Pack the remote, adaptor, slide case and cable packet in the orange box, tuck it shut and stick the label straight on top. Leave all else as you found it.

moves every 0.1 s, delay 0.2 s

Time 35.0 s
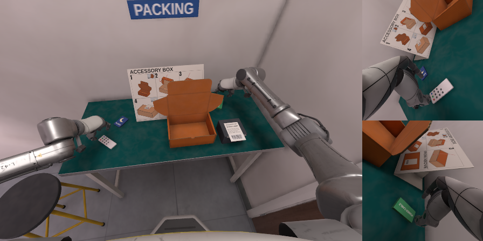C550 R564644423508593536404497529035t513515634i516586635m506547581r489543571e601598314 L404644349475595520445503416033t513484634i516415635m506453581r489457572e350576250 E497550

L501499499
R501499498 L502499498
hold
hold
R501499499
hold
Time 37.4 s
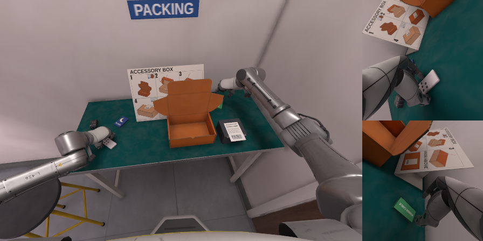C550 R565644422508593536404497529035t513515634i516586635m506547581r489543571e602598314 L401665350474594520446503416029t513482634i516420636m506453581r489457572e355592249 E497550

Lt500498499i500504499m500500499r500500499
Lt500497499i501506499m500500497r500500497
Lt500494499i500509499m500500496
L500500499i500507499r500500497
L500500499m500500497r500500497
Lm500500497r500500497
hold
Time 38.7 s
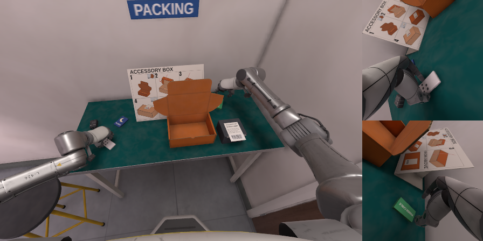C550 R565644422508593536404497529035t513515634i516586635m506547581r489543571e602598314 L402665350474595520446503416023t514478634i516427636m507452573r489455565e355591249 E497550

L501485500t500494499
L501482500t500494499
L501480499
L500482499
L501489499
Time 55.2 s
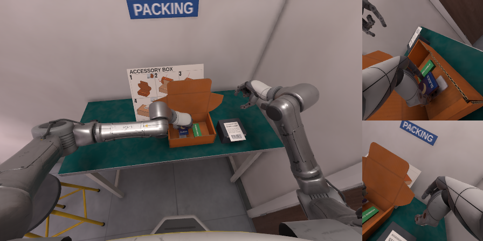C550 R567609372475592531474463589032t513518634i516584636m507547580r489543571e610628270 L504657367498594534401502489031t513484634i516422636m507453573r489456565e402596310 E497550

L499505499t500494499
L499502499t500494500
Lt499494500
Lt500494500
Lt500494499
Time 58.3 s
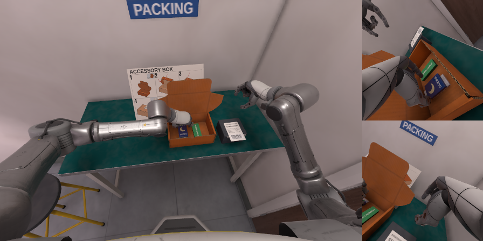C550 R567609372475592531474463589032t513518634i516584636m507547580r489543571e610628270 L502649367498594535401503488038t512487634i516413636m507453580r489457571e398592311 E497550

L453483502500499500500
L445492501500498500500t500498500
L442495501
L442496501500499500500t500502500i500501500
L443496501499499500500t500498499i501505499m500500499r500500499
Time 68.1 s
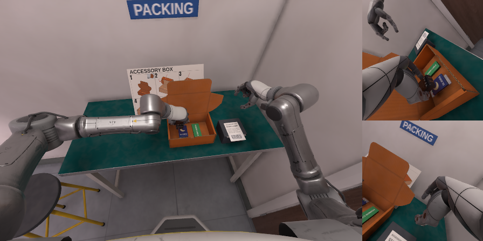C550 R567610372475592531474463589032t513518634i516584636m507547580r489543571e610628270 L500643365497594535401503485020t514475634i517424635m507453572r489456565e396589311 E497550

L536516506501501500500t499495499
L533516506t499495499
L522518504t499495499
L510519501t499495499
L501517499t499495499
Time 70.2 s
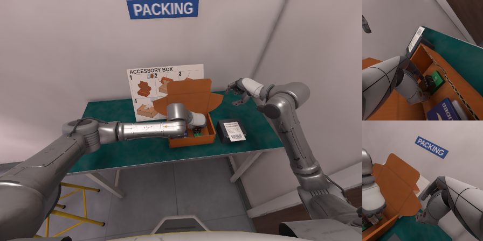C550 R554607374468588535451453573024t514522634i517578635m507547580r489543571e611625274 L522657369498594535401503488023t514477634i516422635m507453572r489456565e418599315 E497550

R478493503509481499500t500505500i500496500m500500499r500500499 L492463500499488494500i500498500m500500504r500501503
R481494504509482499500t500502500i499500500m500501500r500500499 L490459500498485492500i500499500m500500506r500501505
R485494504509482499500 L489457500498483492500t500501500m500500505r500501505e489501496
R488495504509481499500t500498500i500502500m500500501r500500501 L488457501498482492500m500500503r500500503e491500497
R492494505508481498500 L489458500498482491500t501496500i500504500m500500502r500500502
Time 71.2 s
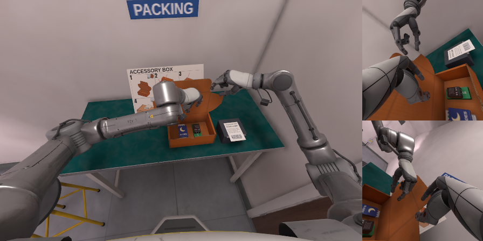C550 R542602380450579535419443511022t514524634i517577635m507547580r489543571e617612288 L513617370506595530425524439019t514474634i516424635m507453580r489457571e411600312 E497550

R510494507508481498500 L489464499499483492500t500497499i500504499
R510495507508481499500 L489465499498483492500t500499500i500501500
R510497507508482498500 L489466500498482492500t500499500i500502500
R509499507508482498500 L489467501498482492500t500495499i500505499m500500499r500500499e511495507
R508502507509482498500 L489470503498482492500t500500501i499500500m500500501r500499500e511494507
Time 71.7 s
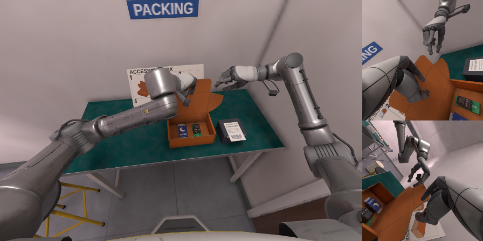C550 R547600384441576529419445479022t514524634i517577635m507547580r489543571e615605297 L508601370511595530448531420014t515471634i517428635m507453580r489457571e413600312 E497550

R506505506509481498500 L489473506498482492500t500501500i500498500r500499500e512495507
R505508506508481497500 L489476509498482492500r500500501
R504509506508482497500 L488478512498483492500t500501500
R503509505507484497500 L487481515498482492500
R502508504506487497500e490479519 L487483518499482492500
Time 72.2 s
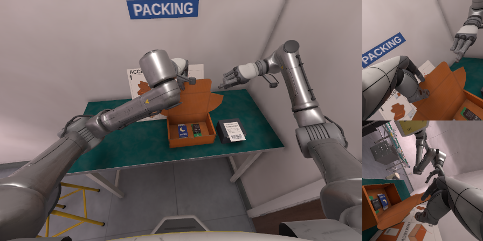C550 R551603387435573521430454445022t514524634i517577635m507547580r489543571e609597309 L503587373516594530481533408013t515470634i517429635m507453581r489456571e419598315 E497550

R501505502504492498500e496481513 L489485518499484493500
L491488514499488494500
R500499498501499499500 L494492509500492496500
L496497503500496499500
hold
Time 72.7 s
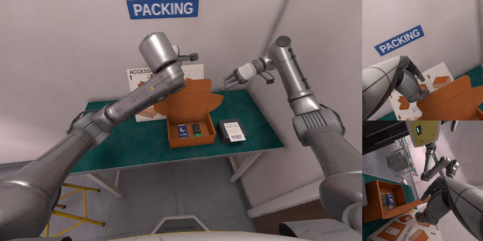C550 R552606389434573516439460431022t514524634i517577635m507547580r489543571e605590316 L498580382520592532511531405014t515471634i517428635m507453581r489457572e425596318 E497550

hold
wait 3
R498498498 L498500498
hold
hold
hold
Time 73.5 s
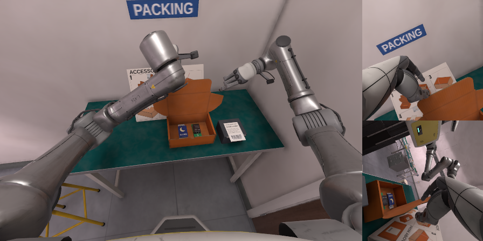C550 R552606389434574516439460431022t514524634i517577635m507547580r489543571e605590316 L497580383520592533512531406014t515471634i517428635m507453581r489457572e425596318 E497550

L499508499
R498499499 L498517499
L498522499
L498521499
L498519499e494509493
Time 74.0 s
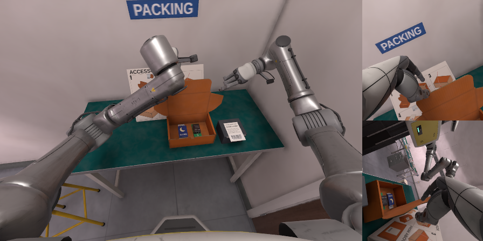C550 R551606389434573516439460431022t514524634i517577635m507547580r489543571e605590316 L497583383520593532512531406014t515471634i517428635m507453581r489457572e425599317 E497550

L498515498
L499513499
L499512499
L499507499
hold
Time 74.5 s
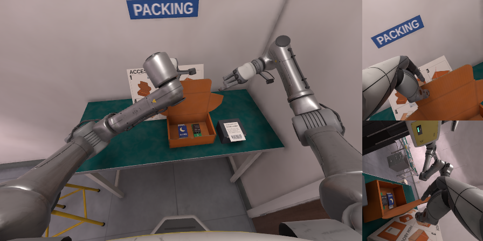C550 R551606389434574516439460431022t514524634i517577635m507547580r489543571e605589316 L497592383520592533512531406014t515471634i517428635m507453581r489457572e422603313 E497550

hold
Lt500498500
Lt501495500i500503500
Lt501495500
Lt501495500i500504500
Lt501496500i500504500
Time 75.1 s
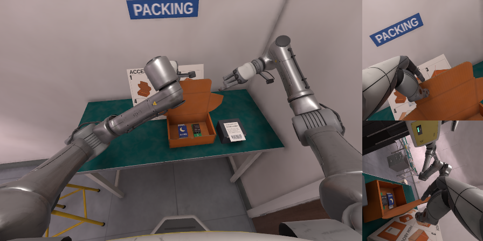C550 R551606389434574516439460431022t514524634i517577635m507547580r489543571e605589316 L497594383520592533512531406010t516468634i517430635m507453581r489457572e422605312 E497550

Lt501496500i500504500
Lt501496500i500504500
Lt500496500i500504500
Lt501496500i501504500
Lt501496500i501504500
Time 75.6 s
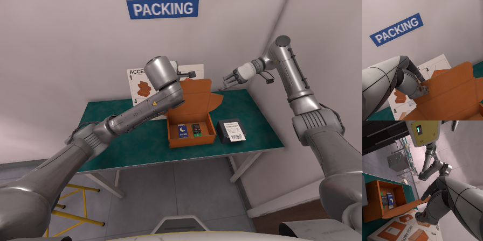C550 R551606389434574516439460431022t514524634i517577635m507547580r489543571e605589316 L497594383520592533512531406001t517461634i517436635m507453581r489457572e422605312 E497550

Lt501496500i501504500
Lt501496500i500504500
Lt500499500i500501500
L499500499t501494497i501507497m500500498r500500498
Lt501487495i502513495m500500496r500500497
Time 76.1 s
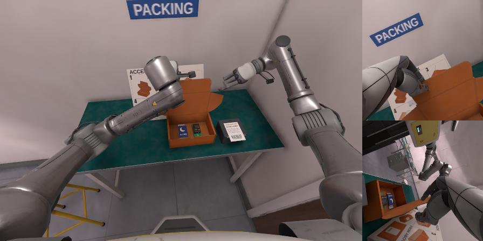C550 R551606389434574516439460431022t514524634i517577635m507547580r489543571e605589316 L497594383520592533512531406000t517457635i517440636m507453581r489457572e422605312 E497550

Lt502483493i503516493r500500497
Lt501484494m500500496r500500497
Lt501485494m500500497r500500497
Lt501485494m500500497r500500497
Lt501485494m500500497r500500497
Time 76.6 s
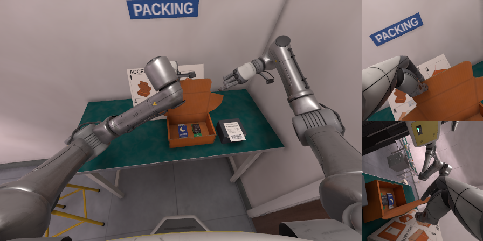C550 R551606389434574516439460431022t514524634i517577635m507547580r489543571e605589316 L497595383520592533512531406000t518456634i519441635m507453575r489456567e422605312 E497550

R498498498 Lt501485495m500500497r500499497
L499499498t501485495m500500497r500499497
Lt501485495m500500497r500499497
Lt501485494m500500497
Lt501486494m500499498r500499498
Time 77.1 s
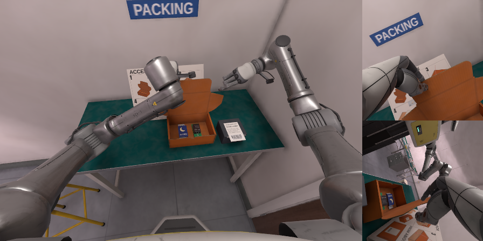C550 R551606389434574516439460431022t514524634i517577635m507547580r489543571e605590316 L497595383520592533512531406000t518455634i519441635m507453570r489455562e422605312 E497550

L499499498501500500500t501486494m500499498
L500499494505500500500t501487495i501515494m500499499r500498499
L500500488510500500500t501487495i501514494
L500503483514500500500t501487496
L501506479517501501500t501487495i502513495
L501509479519501501500t501488496e485518480
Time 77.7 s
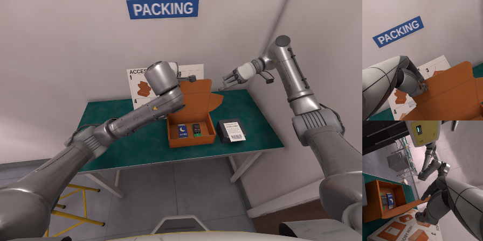C550 R551606389434573516439460431022t514524634i517577635m507547580r489543571e605590316 L497595380520589541512539409000t518455634i518441635m507452568r489453560e420609308 E497550

L501513480519501501500t501489496
L501517483518501501500t501490496
L501520485518502501500t500492497
L500522488517502501500t500494498
L500523491516502501500t499497499i502513496e486513479
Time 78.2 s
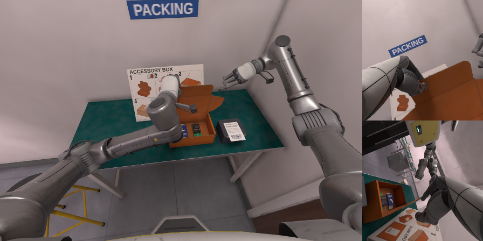C550 R551606389434573516439460431022t514524634i517577635m507547580r489543571e605589317 L498598372519571567510567426000t518451632i517438636m507452568r489453560e413618298 E497550

L500521493512501501500t500499500i501505499e489509484
L500519495508501500500t500500499i500499500e493506488
L500520496504501500500t500501500
R499500500 L500520497503501500500t500501500i500505499
L500518498503502499500i501508498
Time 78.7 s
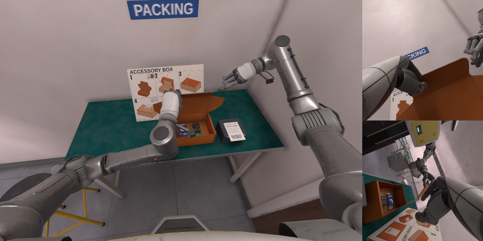C550 R551606389434573516439460431022t514524634i517577635m507547580r489543571e605589317 L499605368520554582508582443000t519450632i516431637m507451567r489453560e409623290 E497550

L499517498503502499500t500502500i501508498
L499517498502501500500t499506501i501504498m500500501
L499517499502501500500t498513502i500500498m500500504r500502505
L499516501502501500500t497515502i500498497m500501504
L498515501502501500500t498512501m499501508r500501506
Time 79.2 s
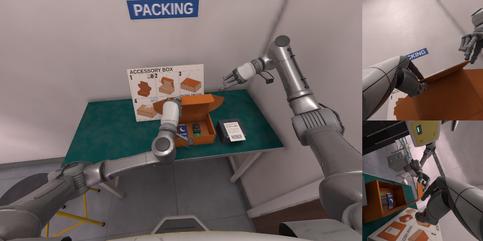C550 R551606389434574516439460431022t514524634i517577635m507547580r489543571e605589317 L499612366521550584507585448000t518453632i516430637m507452568r489453560e408625286 E497550

L498511501m500501504r500501506
Lt500503500i501505499m500500506r500501505e498498502
Lt500502500i501507499m500501504r500501504
Li501508499
Li501509499m500500502
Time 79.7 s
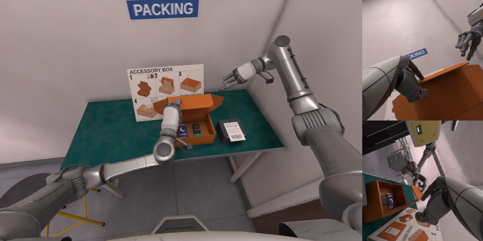C550 R551606389434574516439460431022t514524634i517577635m507547580r489543571e605589317 L499617366522547585506587451015t515469634i516423635m507453576r489456569e407626284 E497550

L499497500i500510499
L498487498498500499500
L497477497497500499500i500509499
L494472499497500499500e497492510
L492470503i500502501
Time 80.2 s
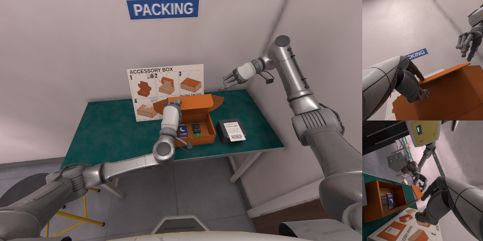C550 R551606389434573516439460431022t514524634i517577635m507547580r489543571e605589317 L499613365523548585507586449013t515470634i516429634m507453580r489456571e406625285 E497550

L491470506500501500500i500497501
L490475506500503502500t499504500i499492501
L490483504501506504500t499505500i500491500
L489491503503510507500t499505500e469476505
L487497503505515509500e459469502
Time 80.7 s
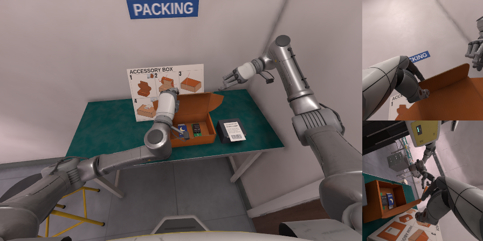C550 R551606389434573516439460431022t514524634i517577635m507547580r489543571e605589316 L496601367524550583505585447013t515471634i517430635m507453580r489456571e403620289 E497550

L485500503505519511500e453463499
L484503502505521513500e455462496
L484502503506522514500e460463494
L484502505506522514500e467469492
L485501506505521513500
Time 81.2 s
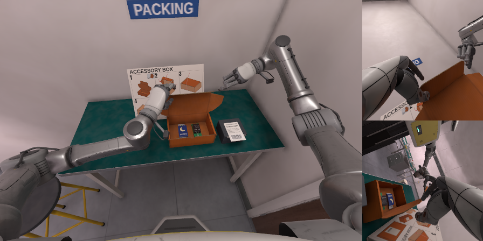C550 R551606389434574516439460431022t514524634i517577635m507547580r489543571e605589316 L491599369537549579477587456021t514476634i517423635m507453580r489456571e384605290 E497550

L489500505504519511500e495511483
L491501506503516510500e523553472
L487504509502515511500e544573470
L482504511503517513500e543553485
L483502511504520513500
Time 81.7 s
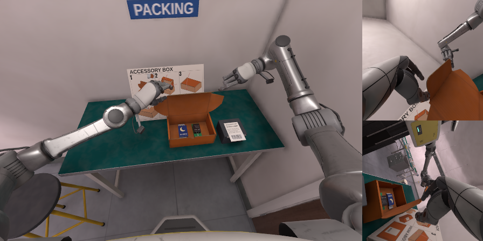C550 R551606389434574516439460431022t514524634i517577635m507547580r489543571e606589316 L486600372551552569447582477021t514476634i517423635m507453580r489456571e377604282 E497550

L485500510505522513500
L486501508505522514500
L487502506505521514500
L488502504505521514500
L489502502505521514500
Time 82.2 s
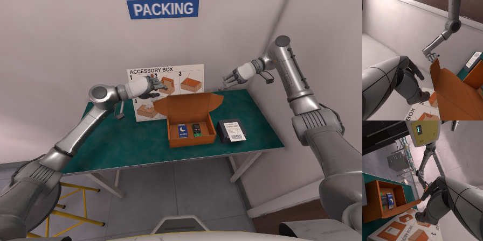C550 R551606389434574516439460431022t514524634i517577635m507547580r489543571e605589316 L478602376559560554426567505021t514476634i517423635m507453580r489456571e388614284 E497550

L489502501505521514500
L489503500505520514500
L491503500504518513500
L493502499503513510500
L496501499501508506500
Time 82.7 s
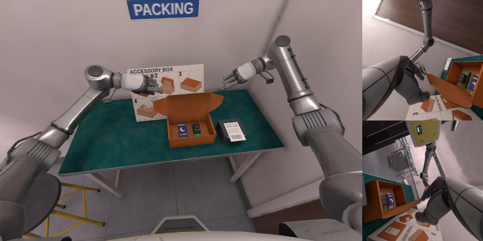C550 R551606389434574516439460431022t514524634i517577635m507547580r489543571e606590316 L472604377561570538421547540021t514476634i517423635m507453580r489456571e388601297 E497550

L498500499500504503500
L500499499
hold
hold
hold
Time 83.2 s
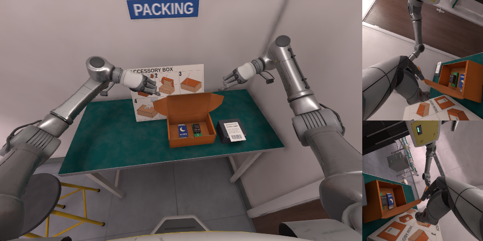C550 R551606389434574516439460431022t514524634i517577635m507547580r489543571e606590316 L470605377559574532423538552021t514476634i517423635m507453580r489456571e389595302 E497550

hold
Re492502505
Re486507505
Re483510505
hold
hold
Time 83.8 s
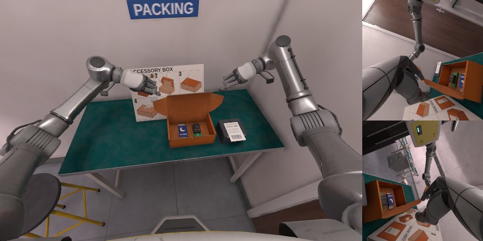C550 R551606389434573516439460431022t514524634i517577635m507547580r489543571e602593316 L470605377558575532423538551021t514476634i517423635m507453580r489456571e389595302 E497550

hold
R497506499500499499500e498495503 L503508500501500501500
R494515499500499498500e500495503 L506518502
R492521500e501495502 L508523503
R492522500501500499500e501497501 L508522503
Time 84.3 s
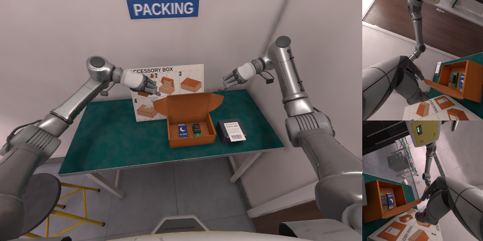C550 R551607389434574516439461431022t514524634i517577635m507547580r489543571e602593317 L470606377558575532423538552021t514476634i517423635m507453580r489456571e389595302 E497550

R493518498501501499500e500501499 L507518502500499500500
R495513497501504499500 L505514500500496500500
R497506496500509500500 L503507498500491500500
R498502495499513500500 L501502496500486499500
R499499494499518501500 L500498494500482498500
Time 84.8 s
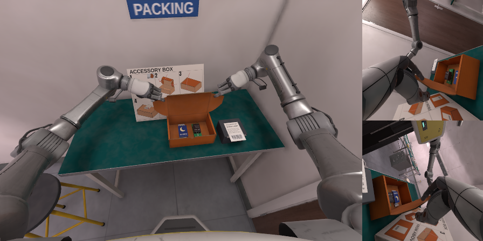C550 R547617389437575518436463433022t514524634i517577635m507547580r489543571e605595313 L474617379557575534421538549021t514476634i517423635m507453580r489456571e393601300 E497550

R499499494499521502500 L501499494499481498500
R500499493499520503500 L502499493499481497500e491514479
R500499493498519504500 L502500493499481495500
R500500492497518506500 L501500493499481493500
R499500491497518508500 L501500492499482492500
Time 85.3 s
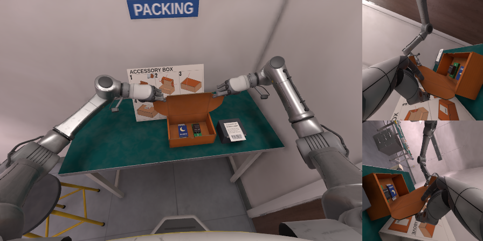C550 R547617388444575535419460457022t514524634i517577635m507547580r489543571e613605299 L474618378546574549411541521022t514476634i517423635m507453580r489456571e386607290 E497550

R499500491497518509500 L502501491499482491500t500498500i499500500
R499501490497518510500i499500500 L503501490499483490500t501494499i500504499m500500499r500500499
R499501490497517511500 L503501490499484489500t501489498i500509498m500500497r500500497
R499501490497516512500t500498500i499503500 L503500491500484487500t501488498i501511498
R499500492496515513500 L502500492500485486500t500494499i500506499r500500499
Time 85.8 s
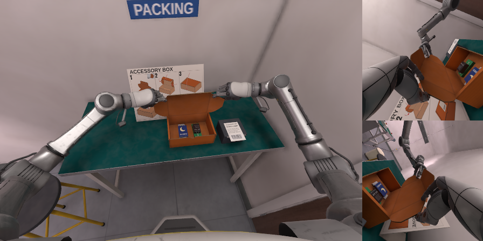C550 R547618385447571547416448483023t514524634i517577635m507547580r489543571e616614287 L475618375539570559415552495022t514476634i517422635m507453580r489456571e382611281 E497550

R499500492495513514500i499503500 L502500493499487485500t499503501i499498501m500500502r500500501
R499499494495511516500t499496500i499504500 L501499495498489483500t498511501i499490501r500500503
R500498495494509517500 L501498496498491482500t499507501i499494501
R500498496494508517500t499493500i499506500 L501497496498491482500t499508500i499492500m500500502
R499498497494508517500t499497500i500501500 L501497497498490483500t499504500i498496500
